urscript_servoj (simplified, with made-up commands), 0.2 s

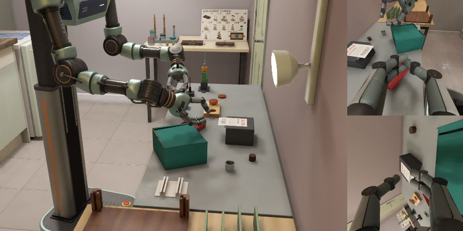R joints 13 8 76 57 -48 127, 642 -168 960, 67 54 -50, -48 -20 -86, 20, tips 0 -19 145, 12 18 147, -12 18 146. L joints -2 -1 93 60 -73 6, 475 39 962, 29 -83 -47, -95 -30 -6, 0, tips 0 7 144, 12 -3 146, -12 -3 146. Torso joints 870. Base. Camera 958 -1432 1521, -30 87 -40, 95 32 -1
right: servoj([0.2202, 0.1351, 1.3222, 0.9969, -0.8395, 2.2107])
right: rq_move(214)
right: set_thumb([0.000, -0.019, 0.145])
right: set_index([0.012, 0.018, 0.147])
right: set_middle([-0.012, 0.018, 0.146])
left: servoj([-0.0342, -0.0118, 1.6183, 1.0420, -1.2791, 0.1113])
left: rq_move(255)
left: set_thumb([0.000, 0.007, 0.144])
left: set_index([0.012, -0.003, 0.146])
left: set_middle([-0.012, -0.003, 0.146])
set_torso([0.870])
set_base([0.000, 0.000, 0.0000])

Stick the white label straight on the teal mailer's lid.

right: servoj([0.2212, 0.1340, 1.3208, 0.9953, -0.8394, 2.2108])
right: rq_move(213)
right: set_thumb([0.000, -0.019, 0.146])
left: servoj([-0.0332, -0.0107, 1.6164, 1.0435, -1.2789, 0.1109])
left: set_thumb([0.000, 0.006, 0.144])
left: set_index([0.012, -0.002, 0.146])
left: set_middle([-0.012, -0.002, 0.146])
set_base([0.002, 0.063, -0.0535])
